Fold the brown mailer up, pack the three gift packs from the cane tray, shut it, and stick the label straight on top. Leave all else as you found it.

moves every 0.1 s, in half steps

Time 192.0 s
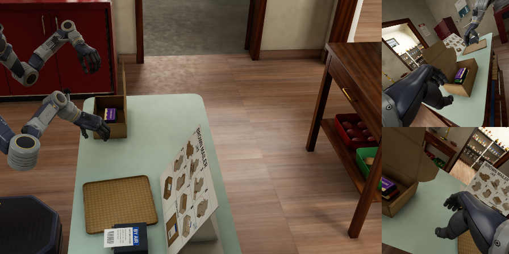C537 R412796616509599514599490508061t515508624i521585625m504585625r488585621l472588609e372745528 L387786729523589461434544561036t515479625i521428625m504428625r487428621l472425609e314788719

R468488387493508476500e418492416
R467488388493510476500e407488419
R467490388493510476500e392488425
R467490388493510476500e377484431
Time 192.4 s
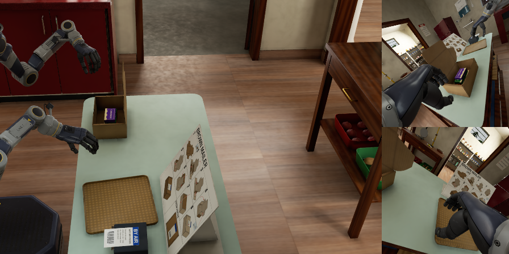C537 R406793591528596508596471503061t515508624i521585625m504585625r488585621l472588609e351743509 L387786729523589461434544561036t515479625i521428625m504428625r487428621l472425609e314788719

R468488387491510474500e362478441
R470488396493510476500e359478458
R480494438497506485500e410484478
R493498480e474492494
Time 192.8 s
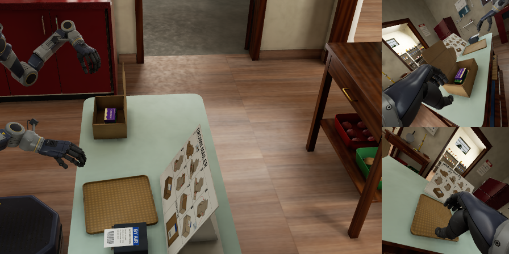C537 R401791571544590502590456498061t515508624i521585625m504585625r488585621l472588609e324738499 L387786728523589461434544561036t515479625i521428625m504428625r487428621l472425609e314788719

hold
hold
R499500498
hold
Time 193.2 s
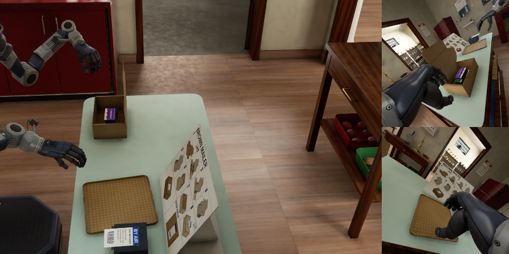C537 R401791570544590502590456498061t515508624i521585625m504585625r488585621l472588609e324738499 L387786728523589461434544561036t515479625i521428625m504428625r487428621l472425609e314788719

R496498498
hold
hold
B500501500
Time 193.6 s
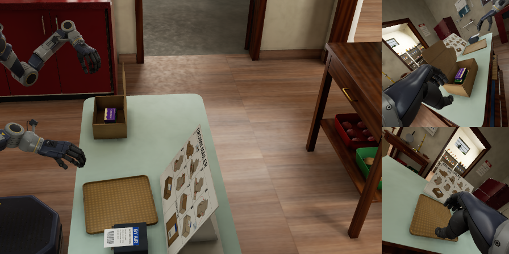C537 R401791570544590502590456498061t515508624i521585625m504585625r488585621l472588609e323738499 L387786728523589461434544561036t515479625i521428625m504428625r487428621l472425609e314788719

B500508500
B499521499
B498535499
B497546499
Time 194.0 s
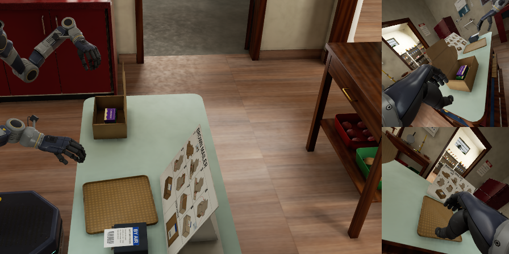C537 R399791580544590502590456498061t515508624i521585625m504585625r488585621l472588609e322738508 L385786738523589461434543561036t515479625i521428625m504428625r487428621l472425609e313788728

B497553498
B497556498
B497555498
B497549498
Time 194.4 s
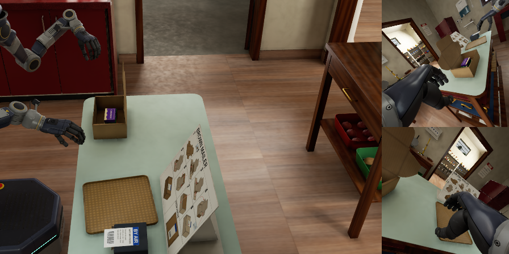C537 R394790605544590501590456498061t515508624i521585625m504585625r488585621l472588609e316738532 L381786763523589461434544561036t515479625i521428625m504428625r487428621l472425609e309788752

B498539499
R498500494500500500500 B499526500
B499512500
R500502490
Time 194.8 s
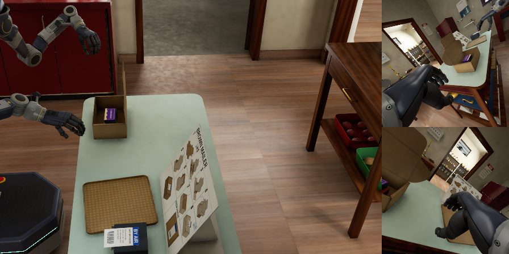C537 R392790615544590501590456498061t515508624i521585625m504585625r488585621l472588609e314738544 L380787773522589460434544561036t515479625i521428625m504428625r487428621l472425609e307788764

hold
hold
hold
hold
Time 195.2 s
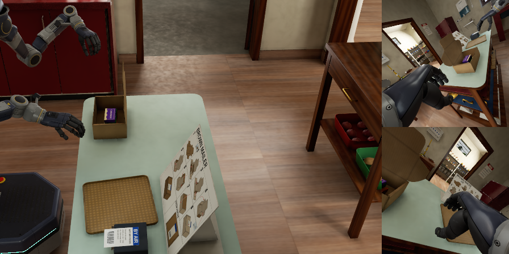C537 R392791613544590501590456497061t515508624i521585625m504585625r488585621l472588609e314738543 L380786772522589461434544561036t515479625i521428625m504428625r487428621l472425609e307788763

hold
hold
hold
R530500493521488505500t500507500i500493500m500493500r500493500l500494500 L521500478484486512500
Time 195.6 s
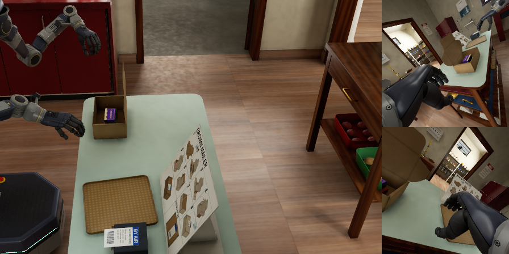C537 R393791614543590504590457498061t515508625i521584625m504584625r488585621l472587609e314738544 L380786772522589460433544559036t515479625i521428625m504428625r487428621l472425609e307788764

R562500490543478511500t500512500i500488500m500488500r500488500l500488500 L543502457466470524500
R571498486551474513500t500511500l500489500 L549504448462464530500
R574498486550474511500t500503500i500499500m500499500 L549504448462464530500
R573496489550476511500t500501500i500498500m500498500r500498500l500499500 L549504448463466527500
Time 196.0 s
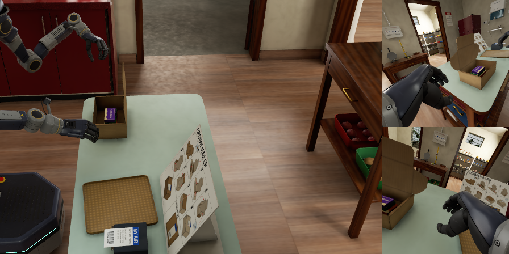C537 R409791613529585543594467502041t515519625i521575625m504575625r488574622l473575610e313728543 L392787759517578440412539526036t515479625i521428625m504428625r487428621l472425609e309792757

R571496496551478513500t500501500i500498500l500499500 L550502449463466527500
R568494513550486515500t500507498i500494499m500496499 L554502449464464528500
R562490532547494518500t500502500i500499500m500499500 L562502449463464527500
R557490552544502523500 L569502448463466527500
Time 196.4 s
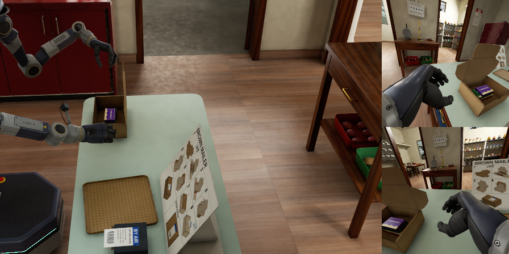C537 R423789619514566574598480500034t515522624i521571625m504572625r488573621l472575610e329726546 L406787747520562424403521492036t515479625i521428625m504428625r487428621l472425609e310795750

R555490564541508527500e577512528 L572500449464468526500
R553490563535508524500e572512532 L572500453469472522500
R551490557526506519500e567508535 L569500458476478517500
R548492547515502511500e561502537 L563498467485488510500
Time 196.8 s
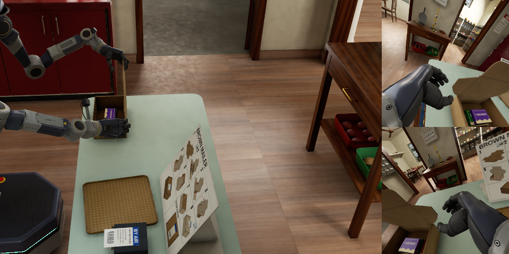C537 R435787633507548587600498493036t515521625i521572625m504572625r488573621l472575610e345727553 L422787737526548416404502471036t515479625i521428625m504428625r487428621l472425609e315794747

R544496535506498505500e554500535 L555498478493498505500
R527498517501498502500 L532498489
L508498497
hold
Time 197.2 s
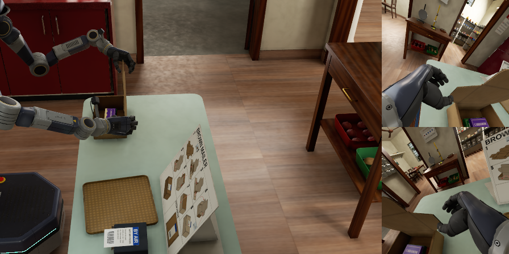C537 R440787636505547588600500494036t515521625i521572625m504572625r488573621l472575610e352727558 L428786735525547415404500472036t515479625i521428625m504427625r487428621l472425609e321792749

hold
hold
hold
R500500503 L500500503
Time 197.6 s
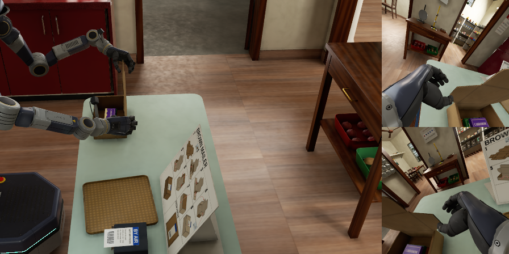C537 R440787636505547588600500494036t515521625i521572625m504572625r488573621l472575610e352727558 L428786735525547415404500471036t515479625i521428625m504427625r487428621l472425609e320792749

R501500504 L498500504
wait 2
R497498500
hold
R496498508t500505500i500495500m500495500r500495500l500496500 L499500491t500493500i500504500m500505500r500504501l500504500
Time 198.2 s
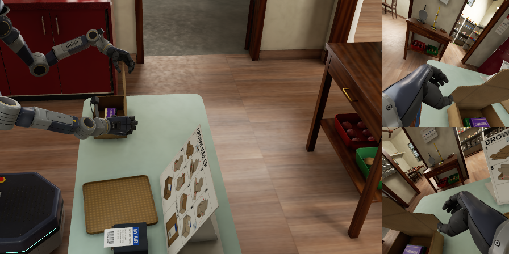C537 R440787637505547588600500494036t515521625i521572625m504572625r488573621l472575610e352727558 L428787735525547415404500471036t515479625i521428625m504427625r487428621l472425609e320792749

R494498526 L501498470
R493498542t500505500i500495500m500495500r500495500l500496500 L502498454t500494500i500505500m500505500r500505500l500505500
R494498543t500505500i500495500m500495500r500495500l500495500 L503498449t500495500i500504500m500505500r500506500l500505500
R496498535t500505500i500495500m500495500r500495500l500495500 L502500459t500495500i500504500m500505500r500506500l500505500
